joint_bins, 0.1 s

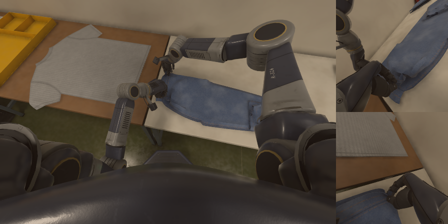R joints 6 85 -119 55 89 -38 28, 609 3 866, -14 -8 -99, 87 47 -16, 0, tips 15 37 125, 22 52 126, 9 52 127, -12 47 122, -28 49 109. L joints -7 5 -5 102 29 -66 -37, 455 27 866, 14 -16 -98, -66 72 -21, 0, tips 15 -38 124, 21 -52 126, 5 -52 125, -12 -47 122, -28 -49 110. Torso joints 620. Base. Head 0 66. Camera 93 0 1458, 40 0 -91, 0 -100 0

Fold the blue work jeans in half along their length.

128 129 128 129 128 127 128 0 128 128 128 128 128 128 128 128 128 128 128 128 128 128 128 128 128 128 129 128 127 129 0 128 128 128 128 128 128 128 128 128 128 128 128 128 128 128 128 128 128 128 128 128
